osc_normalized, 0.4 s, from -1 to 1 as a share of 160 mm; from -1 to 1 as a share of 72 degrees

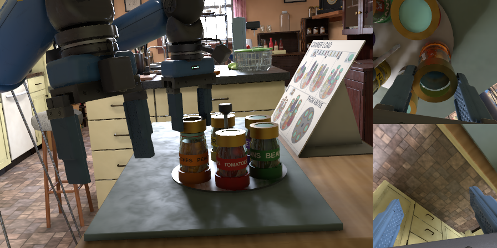R 399 -437 159, 12 -8 -99, 56 83 0, 94. L 482 -118 133, 0 0 -100, -81 -58 0, 55. Base. Camera 511 -881 290, -5 98 -20, 100 4 -7

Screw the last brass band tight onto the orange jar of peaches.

[0.000, 0.000, 0.000, 0.000, 0.000, 0.000, -1.00, 0.000, 0.002, -0.103, 0.001, 0.001, -0.097, 0.05, 0.000, 0.000, 0.000]
